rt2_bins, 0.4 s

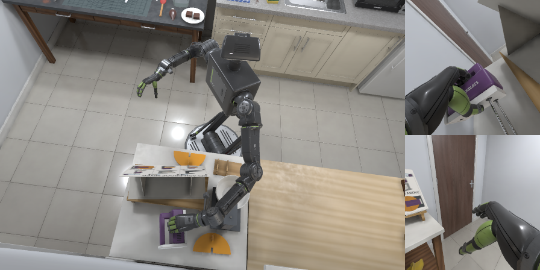R 441 -224 970, 42 60 -67, 89 -14 44, 92, tips 15 -7 124, 21 100 126, 4 100 125, -12 101 122, -28 100 104. L 577 551 994, 31 -5 -95, -88 37 -30, 61, tips 16 -8 125, 21 -84 125, 4 -84 125, -12 -84 121, -27 -86 110. Base. Camera 644 724 2295, -26 -38 -89, -90 44 8

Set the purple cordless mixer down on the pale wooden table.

0 128 128 128 128 128 128 11 128 128 128 128 128 128 128 128 128 128 128 128 128 128 128 126 114 177 90 89 131 131 127 128 128 128 128 128 128 128 128 128 128 128 128 128 128 128 128 128
